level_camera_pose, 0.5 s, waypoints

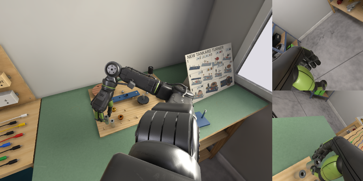R -136 487 389, 0 100 1, -54 1 -84, 13, tips 15 32 124, 23 60 125, 6 61 125, -10 41 56, -22 41 51. L -373 311 -515, -1 100 0, 91 1 42, 41, tips 15 -19 124, 21 -75 125, 4 -75 125, -13 -75 121, -28 -76 109. Base. Head -70 40. Camera 595, 0 64 77, 100 0 0
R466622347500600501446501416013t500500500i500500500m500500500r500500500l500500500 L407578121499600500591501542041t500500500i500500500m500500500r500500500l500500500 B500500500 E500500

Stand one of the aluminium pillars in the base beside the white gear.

R496617347500600501407501462002t501517495i498491497m500493497r500502499 L407578121499600500591501542040
